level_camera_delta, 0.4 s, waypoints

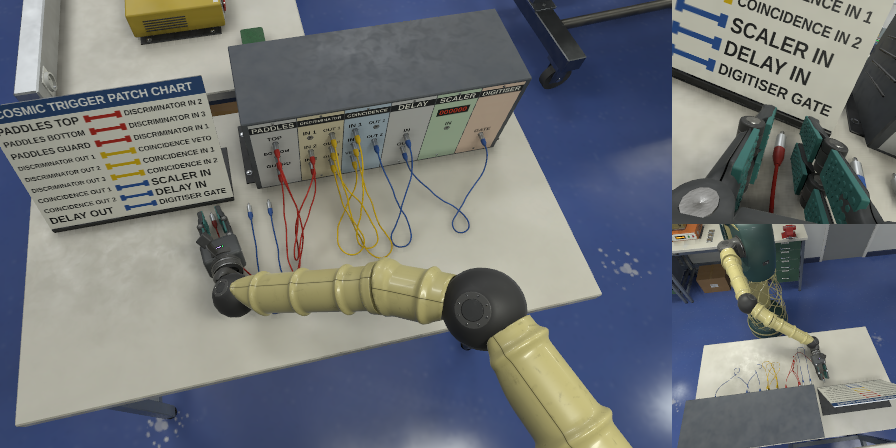R -263 960 469, -36 34 87, 92 0 39, 28. Camera 989, 2 90 44, 100 -2 0

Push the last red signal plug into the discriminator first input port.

R500501500500500500490
